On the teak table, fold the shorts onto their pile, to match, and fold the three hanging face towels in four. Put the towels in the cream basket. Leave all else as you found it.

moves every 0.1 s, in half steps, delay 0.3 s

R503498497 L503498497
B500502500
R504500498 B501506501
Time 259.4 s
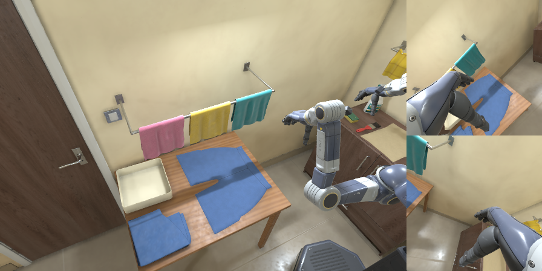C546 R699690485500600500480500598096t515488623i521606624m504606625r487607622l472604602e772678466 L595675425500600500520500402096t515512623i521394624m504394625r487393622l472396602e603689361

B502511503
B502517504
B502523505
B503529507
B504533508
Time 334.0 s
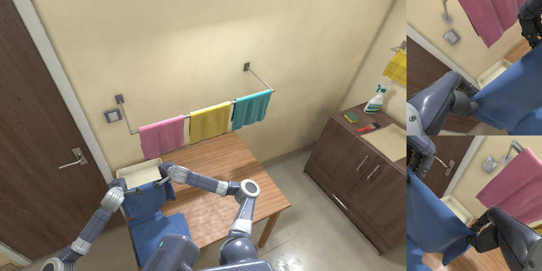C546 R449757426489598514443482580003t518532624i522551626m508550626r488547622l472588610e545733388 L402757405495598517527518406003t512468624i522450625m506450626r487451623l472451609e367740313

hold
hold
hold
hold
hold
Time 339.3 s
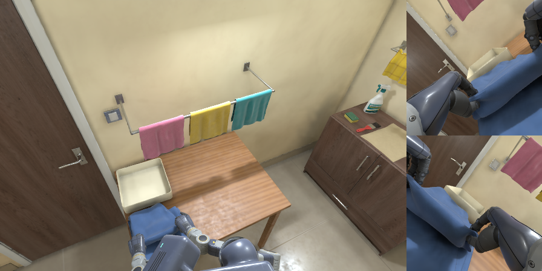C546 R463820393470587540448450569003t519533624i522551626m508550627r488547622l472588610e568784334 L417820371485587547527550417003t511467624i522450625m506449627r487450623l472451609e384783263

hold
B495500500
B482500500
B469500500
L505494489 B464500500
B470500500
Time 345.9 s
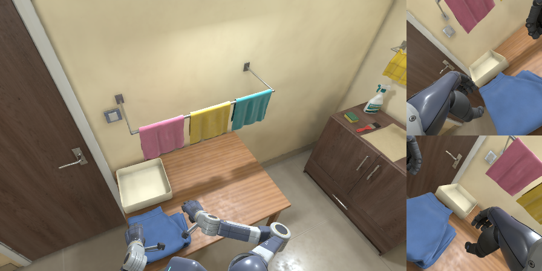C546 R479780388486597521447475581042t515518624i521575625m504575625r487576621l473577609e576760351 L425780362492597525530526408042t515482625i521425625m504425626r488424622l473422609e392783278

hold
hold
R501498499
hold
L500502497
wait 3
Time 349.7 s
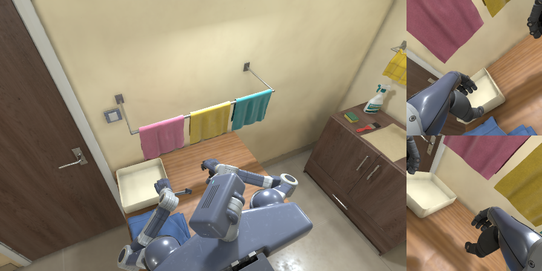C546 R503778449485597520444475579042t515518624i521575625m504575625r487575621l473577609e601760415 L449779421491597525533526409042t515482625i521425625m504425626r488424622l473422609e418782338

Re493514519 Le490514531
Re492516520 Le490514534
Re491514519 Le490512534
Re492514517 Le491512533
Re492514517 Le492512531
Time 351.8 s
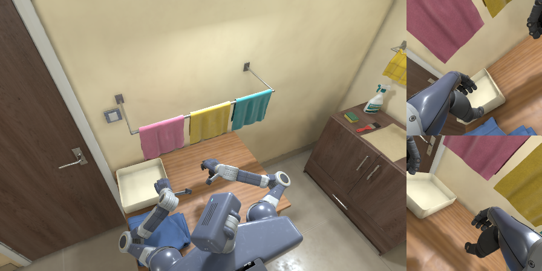C546 R502778449484596522445473579047t515516625i521578625m504578625r487578621l473580609e596769425 L449778421491596526533528410047t515484625i521422625m504422626r488422622l473420609e413790358

R482482502525504518500 L487484507529498508500
R479482502526506519500 L487482507533498509500
R479482502527504520500e493528493 L488482510534500510500
R480482503530504520500e495530490 L488484510534500510500
R482482505529504519500 L487484507533500509500
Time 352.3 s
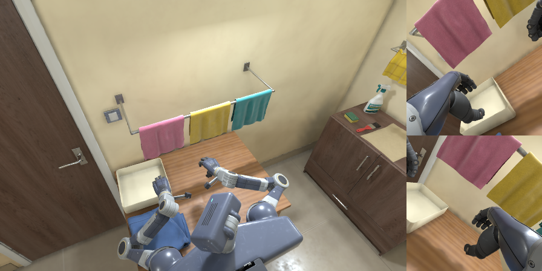C546 R498774450474588539453453575052t515513624i521580625m504580625r487581621l473582609e595773425 L446775424485588545532548418052t515487625i521420625m504420626r488419622l472417609e412794352

R480484503529502519500 L487484507531500510500e508532447
R479484505529502519500 L488486510533500512500e513532446
R480484506529504519500 L488486510534500510500
R482484505529502519500 L488486510533500509500
R482484505529502519500e490540479 L488486510531500510500
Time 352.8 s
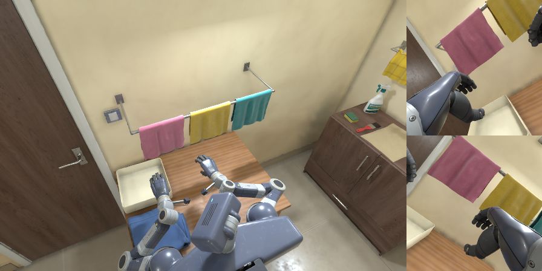C546 R492769453460569561466427560052t515513624i521580625m504580625r487581621l473582609e593782423 L442769428477568569525573437052t515487625i521420625m504420626r488419622l472417609e413803339

R483486506530502518500e488536481 L489488512533500512500
R482486505530502518500e487538479 L489488512533500512500
R482486508530502518500e485536478 L488488510533498512500e549534469
R482486508530500518500e485530481 L488486510533500512500
R483486506530500518500e485524486 L490488510533500512500
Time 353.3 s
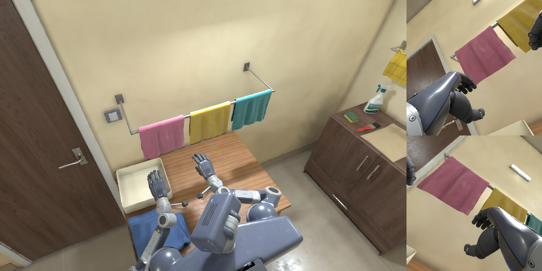C546 R487764455453542577481410538052t515513624i521580625m504580625r487581621l473582609e590793418 L439765432471542586517591462052t515487625i521420625m504420626r488419622l472417609e421813326

R483488506530500518500e484518493 L489490512531500513500
R485490507529500516500 L492494512529502513500e520510499
R489492503519498509500 L495496506519502509500e494498500
hold
hold
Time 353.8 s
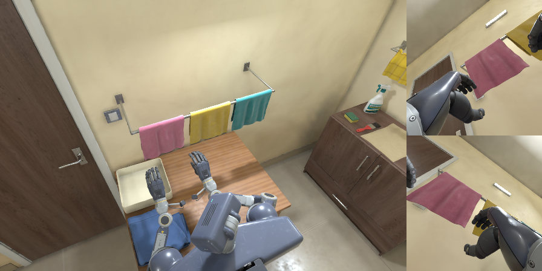C546 R481760458449512585497401512052t515513624i521580625m504580625r487581621l473582609e585801413 L435761436468511594506599490052t515487625i521420625m504420626r488419622l472417609e435822320

hold
hold
hold
L500498500
L500496500
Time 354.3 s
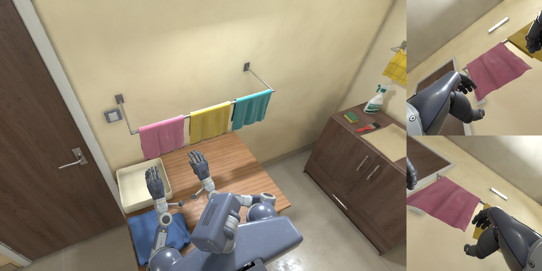C546 R480759458448506585499400506052t515513624i521580625m504580625r487581621l473582609e584801414 L435760436468505595503600496052t515487625i521420625m504420626r488419622l472417609e435821320

hold
hold
hold
Le486494500
Le460482501
Le439468503
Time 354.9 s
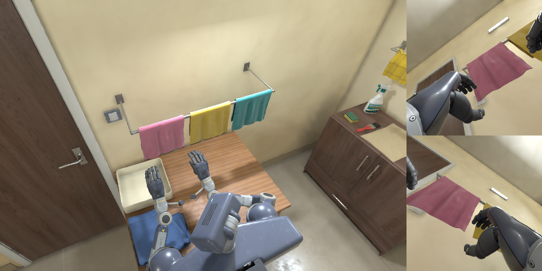C546 R480759458448506585499400506052t515513624i521580625m504580625r487581621l473582609e584801414 L435760436468505595503600496052t515487625i521420625m504420626r488419622l472417609e434821320

Le431460506
Le431456509
Le434450512
Le437446514
Le440442517
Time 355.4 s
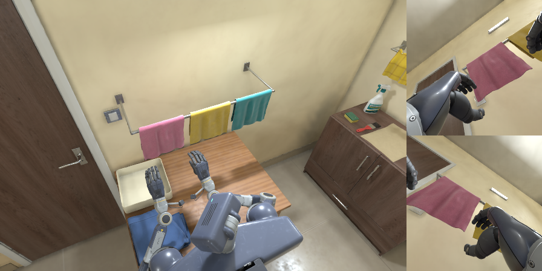C546 R480759458448506585499400506052t515513624i521580625m504580625r487581621l473582609e584801414 L435760436468505595503600496052t515487625i521420625m504420626r488419622l472417609e423815321

Le443438520
Le454444520
hold
hold
R501498499504500501500 L501498499501500501500
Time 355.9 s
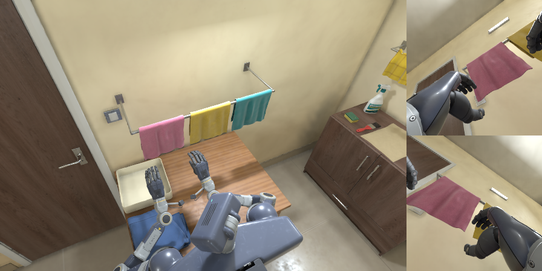C546 R480759458448506585499400506052t515513624i521580625m504580625r487581621l473582609e584801414 L435760436468505595503600496052t515487625i521420625m504420626r488419622l472417609e406800324

R497496500509500503500 L500496500507502504500
R493494504514500505500 L496496504513502507500
R490492507520498508500 L492494509519502509500
R489492509526498511500 L490494513524502512500
R486490509530496512500 L489492514527502515500
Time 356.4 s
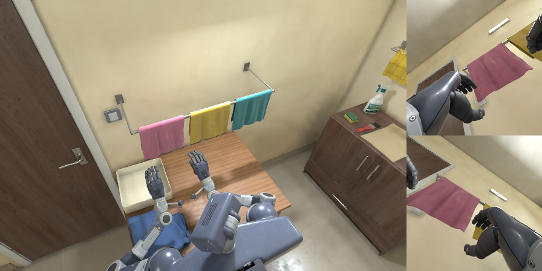C546 R480758459448503585500400503052t515513624i521580625m504580625r487581621l473582609e584801414 L435760437469502595502600498052t515487625i521420625m504420626r488419622l472417609e404797326

R485490510530496512500 L489492514529502516500
R485490510530496512500 L489490514530504515500
R485490510531496513500 L489490514530504515500
R485488513531498513500 L489490514529502516500
R486488512527498512500 L490492513526502513500
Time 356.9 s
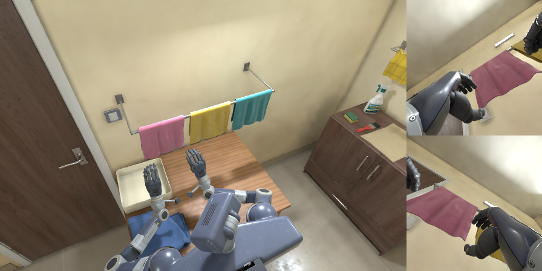C546 R476755461447478582510403480052t515513624i521580625m504580625r487581621l473582609e579797419 L432757440471478593490597520052t515487625i521420625m504420626r488419622l472417609e403794331

R489490509521498509500 L493492510520502511500
R493494504516498507500 L495494506514502508500
R497494500510498504500 L496494502510500504500
R500496497504500501500 L500496500504500501500
R500498497
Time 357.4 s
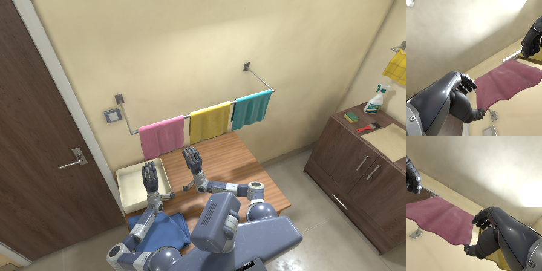C546 R472752465448452571521413456052t515513624i521580625m504580625r487581621l473582609e569792426 L429754444479452585479587544052t515487625i521420625m504420626r488419622l472417609e403790342

hold
hold
R499500504 L499500501
R499500510 L496500507
R495498517 L492500517
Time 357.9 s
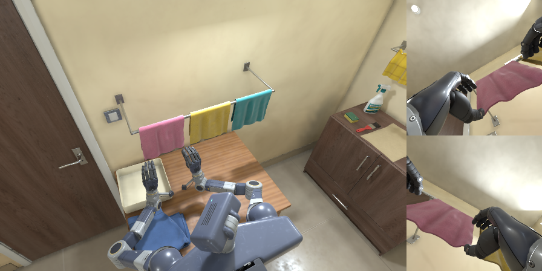C546 R471751465449448568522415452052t515513624i521580625m504580625r487581621l473582609e567791427 L429754445480448583478585548052t515487625i521420625m504420626r488419622l472417609e404790344

R491498524 L489498523
R488498524 L488498524
R491498521 L489498523
R492494520 L491494519
R493490516 L492490514
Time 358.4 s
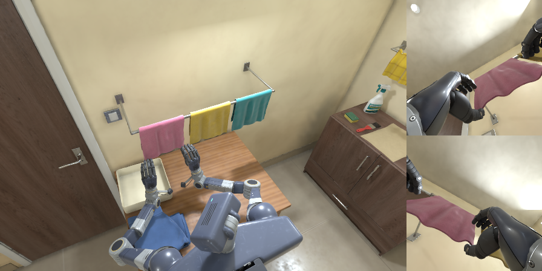C546 R469751469449448568522415452052t515513624i521580625m504580625r487581621l473582609e565790428 L427754449480448583478585548052t515487625i521420625m504420626r488419622l472417609e405789347

R496490510 L496488510
R499490504 L499488504
R500492500 L500492500
hold
hold
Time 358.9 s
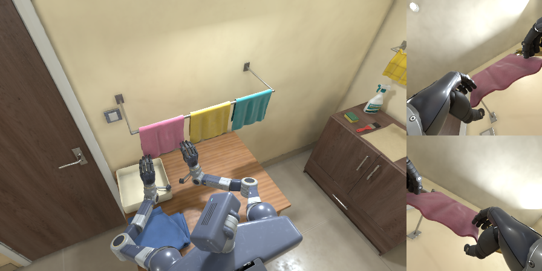C546 R467750474449448568522415452052t515513624i521580625m504580625r487581621l473582609e561788429 L424752454480448583478585548052t515487625i521420625m504420626r488419622l472417609e406787352

hold
hold
hold
R503498497 L503498497
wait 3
R501498499t500505500i500495500m500495500r500495500l500496500 Lt500494500i500505500m500506500r500505500l500505500
hold
Rt500505500i500495500m500495500r500495500l500496500 Lt500494500i500505500m500506500r500505500l500505500
Rt500504500i500496500m500495500r500495500l500496500 Lt500496500i500505500m500506500r500505500l500505500
Rt500504500i500496500m500495500r500495500l500496500 Lt500496500i500505500m500506500r500505500l500505500
